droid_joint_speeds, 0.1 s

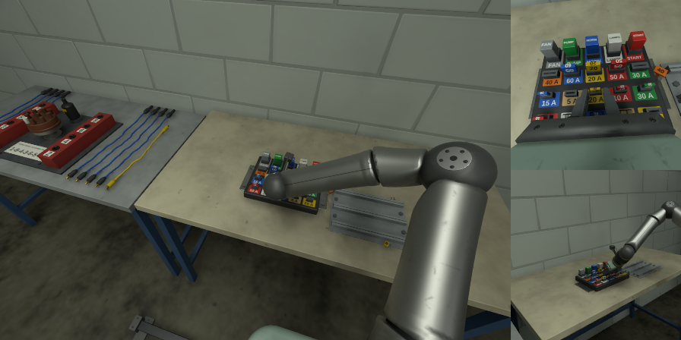R joints 18 59 66 119 -121 66 -65, 570 230 58, 70 -1 -71, -1 -100 0, 27. Torso joints 520. Base. Camera 10 173 689, 67 20 -71, 28 -96 0

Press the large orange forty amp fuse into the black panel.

[0.45, -0.23, 0.27, -0.02, 0.46, -0.53, -0.80, 0.76, -0.006, 0.000, 0.000, 0.00]
